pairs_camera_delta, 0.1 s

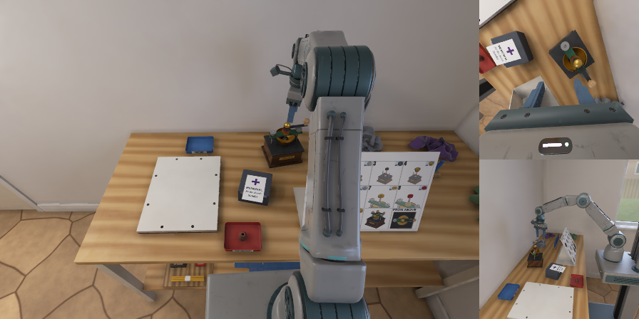R 192 -167 832, 0 66 76, 37 -70 61, 58. Base. Head -3 49. Camera 801, 0 -66 -75

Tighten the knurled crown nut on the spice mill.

position x=-2 y=+14 z=-16 rotation rx=-0.5 ry=+0.0 rz=+0.0 | base forward=+0 left=+0 turn_left=+0.0
